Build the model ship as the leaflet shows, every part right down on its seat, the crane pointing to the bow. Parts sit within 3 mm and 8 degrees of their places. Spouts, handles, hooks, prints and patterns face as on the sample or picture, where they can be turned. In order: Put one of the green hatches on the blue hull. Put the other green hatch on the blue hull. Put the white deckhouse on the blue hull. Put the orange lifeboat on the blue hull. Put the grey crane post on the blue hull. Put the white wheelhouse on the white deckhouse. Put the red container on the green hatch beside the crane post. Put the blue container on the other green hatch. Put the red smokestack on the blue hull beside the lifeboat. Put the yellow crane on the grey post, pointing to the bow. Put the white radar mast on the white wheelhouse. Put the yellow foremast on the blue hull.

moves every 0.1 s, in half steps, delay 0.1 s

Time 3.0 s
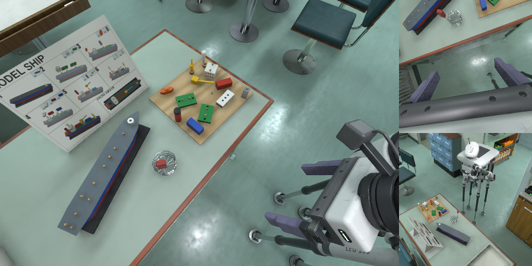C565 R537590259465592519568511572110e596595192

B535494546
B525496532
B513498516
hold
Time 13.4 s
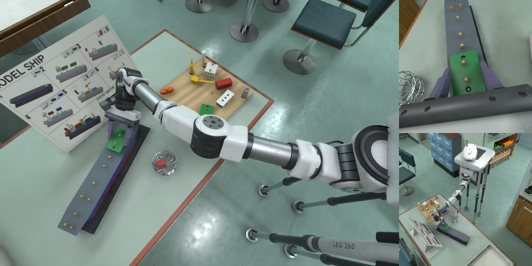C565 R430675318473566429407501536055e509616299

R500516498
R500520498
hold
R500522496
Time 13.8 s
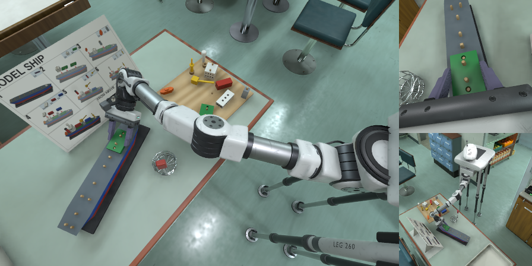C565 R430675318473565429407501536055e509616299

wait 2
R500512498500500500515
R500502500
R500500500
hold
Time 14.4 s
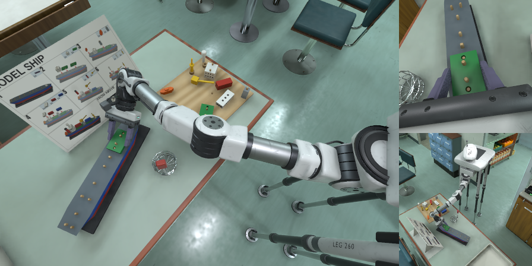C565 R430675318473565429407501536070e509616299

hold
hold
hold
R502486506
R508470516500502500535
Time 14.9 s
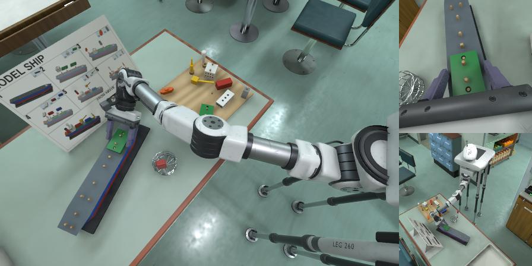C565 R430674319473565429407501536070e509615299

R520450530502506500500
R534440542502510498500
R552444548504520498500
R566460550506530496500
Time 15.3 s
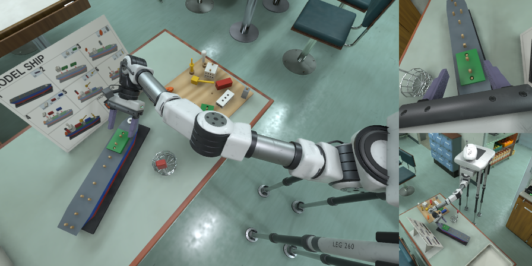C565 R435664325469566432409501541070e509609298

R574480544508534494500
R576494538508536494500
R574508534508536494500
R574514532506536494500
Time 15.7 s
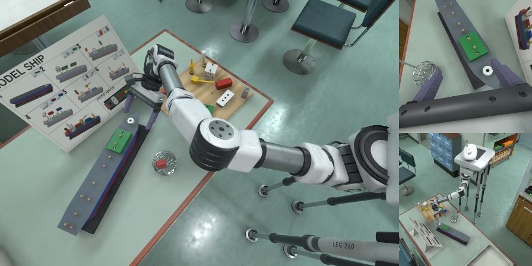C565 R453660335454571447425500566105e510597284

R574520530506538492500
R572522528506538492500
R572522528506536490500
R572524528504536490500
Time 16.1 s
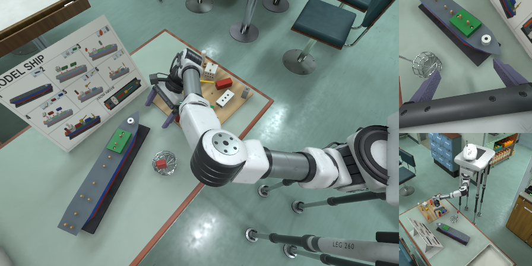C565 R469664341445576464445500584105e511594277

R574524528504536490500
R574524526504536492500
R574524526504536490500
R574524528504536490500
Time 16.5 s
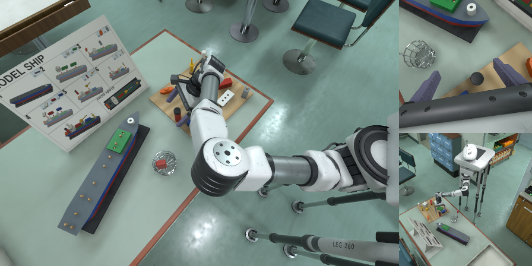C565 R485669347443580481470500595105e511594273

R576522528502538490500
R576524528502538490500
R576526528502536490500
R574526526500536490500
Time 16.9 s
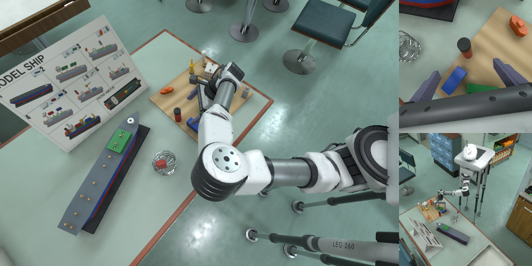C565 R501674353446584498497500600105e510596271

R570526526500534490500e498506510
R564528524500532492500
R548526518500524494500
R530522510498516496500
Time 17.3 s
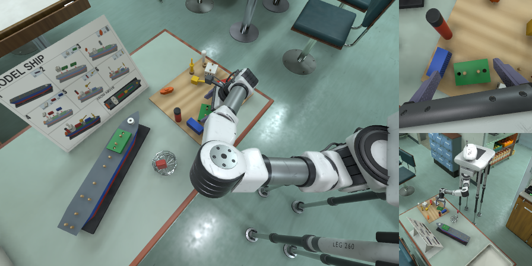C565 R514679358451587510519499598105e510597274

R512512506
R502504502
hold
hold
R496514500502500498500
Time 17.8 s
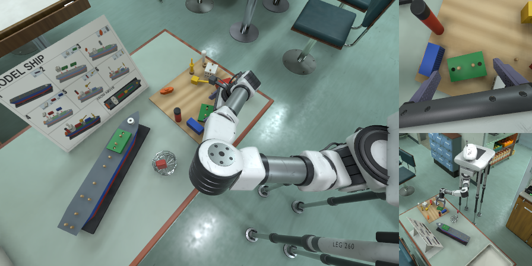C565 R516681358452587511522500598105e509598275

R490530502
R488536502
R490534504
R494524502
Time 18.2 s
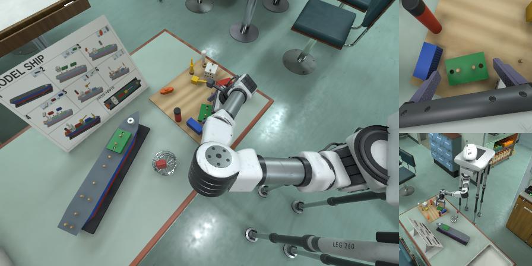C565 R514686359453587512522499598105e508603275

R496514502500500500468
R498506500
hold
hold
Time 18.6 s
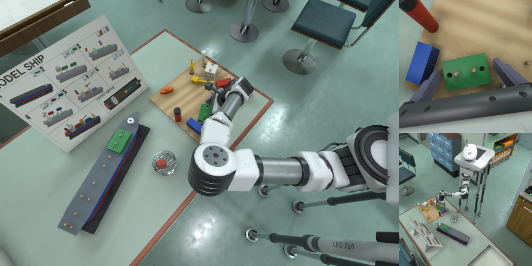C565 R513689359453587512522499598097e508604275

hold
R500500500
hold
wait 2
R500484500
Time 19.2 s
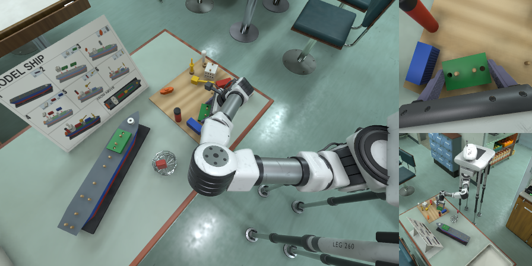C565 R513689359453587512522499598084e508604275

R498464498
R488438492
R476418482
R458412468500502500500
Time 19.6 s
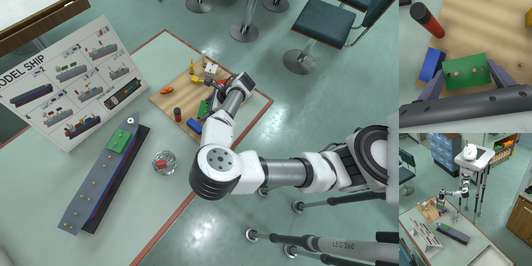C565 R510677357453587512522499598084e510597270

R442420456e522470416
R428434448500504500500e522498410
R420448442e524504410
R414460436500504500500
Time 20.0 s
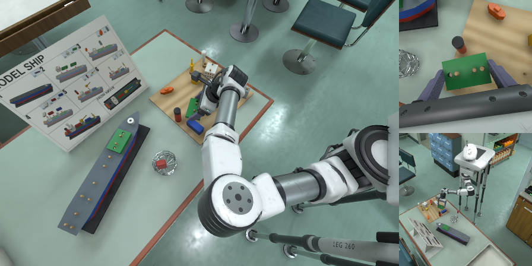C565 R496663347453587513525499597084e515594251

R414466434500504500500
R412472434500504500500
R412474434
R412476434500504500500
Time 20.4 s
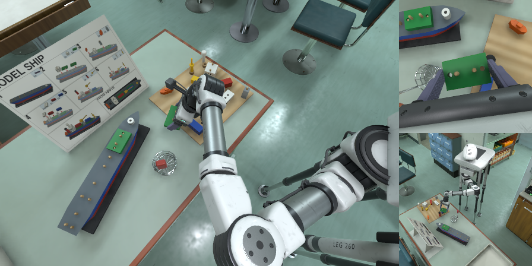C565 R480657335454587514527498596084e520593240

R412476434
R412474434500504500500
R412474434
R412474434500504502500
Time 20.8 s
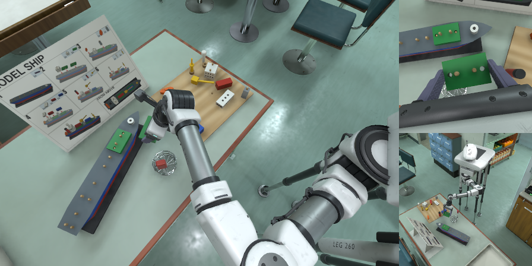C565 R459651319454587516530498595084e526595229

R412474434498504502500
R412476434498504500500
R412478436500504500500
R412482436500504500500
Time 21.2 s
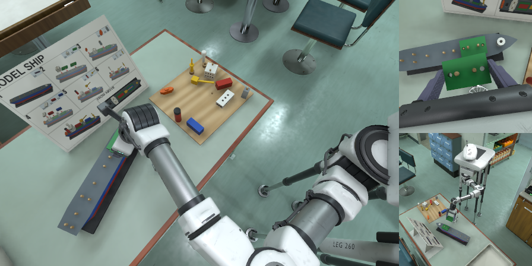C565 R440646305455587517533498594084e526598228

R412488434500504502500
R414506436500504502500
R420528440500504502500
R444562458
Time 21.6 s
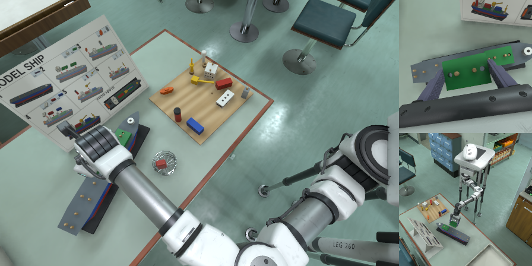C565 R422647292455587519536498593084e523603231

R470590478
R490596494
R498580498
R502554500
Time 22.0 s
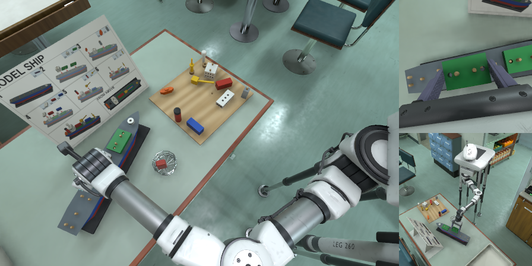C565 R418665289454587519536499593084e522613231

R502534500
hold
hold
hold
